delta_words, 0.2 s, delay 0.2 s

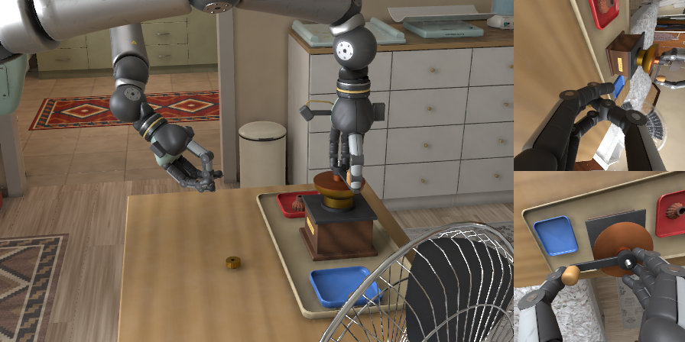R 169 488 1189, 1 100 -2, -4 2 100, 93, tips 0 -57 145, 23 56 146, 0 53 146, -23 44 147. L -99 545 1290, 72 61 -32, 56 -79 -25, 0, tips 0 -4 137, 23 11 139, 0 -11 148, -23 11 139. Base. Camera 663, 0 38 93, 100 1 0

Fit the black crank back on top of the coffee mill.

R right 0 tipaway 0 open 4t500498500i500502500m500502500r500502500 L right 0 tipaway 0t500507503i500489506m500507498r500489506 B500500500
